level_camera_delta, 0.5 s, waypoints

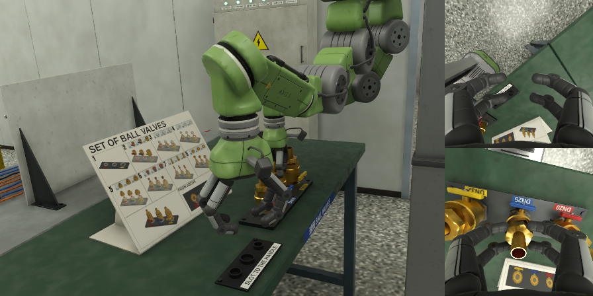R 127 444 1150, 1 100 1, -29 1 -96, 26, tips 18 -22 131, 18 19 131, -18 21 131, -18 -20 131. L 13 311 593, 0 100 0, -94 0 -33, 37, tips 19 27 130, 18 -26 131, -18 -26 130, -18 26 131. Base. Camera 532, -2 29 96, 100 8 0

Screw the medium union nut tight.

R500495500499500501504t500497500i500503500m500502500r500499500 L500500500t500499500i500500500m500500500r500500500 B500500500
